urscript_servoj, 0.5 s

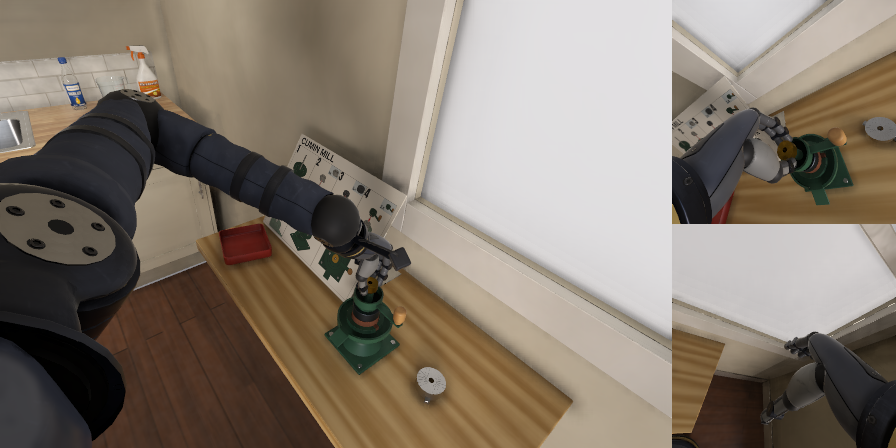R joints 112 12 -73 83 -107 102 -112, 546 17 549, 0 0 -100, 100 0 0, 96, tips 15 -12 123, 21 106 124, 4 106 125, -13 107 122, -28 104 102. L joints 49 87 -72 123 37 -64 84, 441 430 179, 0 0 -100, -85 -52 0, 23, tips 15 -27 124, 24 -65 125, 6 -66 125, -10 -42 56, -22 -42 51. Torso joints 869. Camera 195 12 661, 30 75 -59, 94 -34 5
servoj([1.9555, 0.2019, -1.2695, 1.4554, -1.8597, 1.7792, -1.9581]) # right
rq_move(0) # right
set_thumb([0.015, -0.012, 0.123]) # right
set_index([0.021, 0.106, 0.124]) # right
set_middle([0.004, 0.106, 0.125]) # right
set_ring([-0.013, 0.107, 0.122]) # right
set_little([-0.028, 0.104, 0.102]) # right
servoj([0.8623, 1.5256, -1.2513, 2.1521, 0.6463, -1.1097, 1.4730]) # left
rq_move(193) # left
set_thumb([0.015, -0.027, 0.124]) # left
set_index([0.024, -0.065, 0.125]) # left
set_middle([0.006, -0.066, 0.125]) # left
set_ring([-0.010, -0.042, 0.056]) # left
set_little([-0.022, -0.042, 0.051]) # left
set_torso([0.869])

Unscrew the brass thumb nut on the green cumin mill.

servoj([1.9552, 0.2028, -1.2693, 1.4618, -1.8595, 1.7806, -1.9528]) # right
servoj([1.0024, 1.2216, -1.2815, 2.0061, 0.7854, -1.8335, 2.2215]) # left
rq_move(232) # left
set_thumb([0.018, -0.041, 0.120]) # left
set_index([0.023, -0.058, 0.123]) # left
set_middle([0.006, -0.058, 0.122]) # left
set_ring([-0.010, -0.043, 0.056]) # left
set_little([-0.021, -0.042, 0.051]) # left
set_torso([0.870])
